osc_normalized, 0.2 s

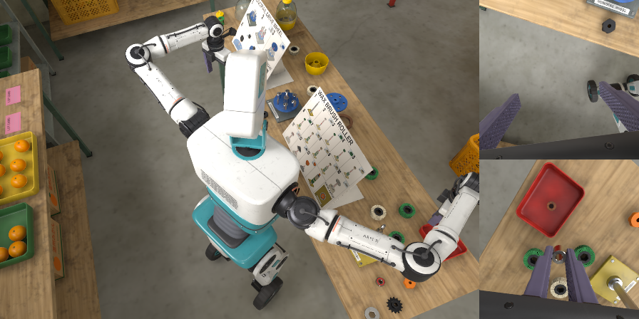R 434 -540 158, -1 0 -100, -100 -2 1, 21. L 355 455 239, 0 0 -100, 0 -100 0, 128. Base. Camera -318 -408 1313, 34 40 -85, 70 -71 -5

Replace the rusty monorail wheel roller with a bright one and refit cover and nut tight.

[0.080, 0.023, 0.054, 0.003, -0.010, 0.033, 0.84, 0.000, 0.000, 0.000, 0.000, 0.000, 0.000, -1.00, 0.000, 0.000, 0.000]
